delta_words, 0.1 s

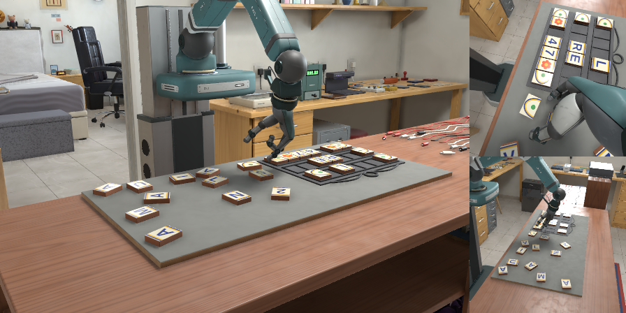R 64 308 1187, -70 70 11, 70 65 30, 47, tips 15 4 124, 15 89 126, 7 44 74. Base. Camera 384, 0 27 96, 100 1 0

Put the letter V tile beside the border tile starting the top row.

R left 54 down 8 near 13 tipaway 15 ccw 13 tipright 2 close 1t500500500i500500500m500500500 B500500500
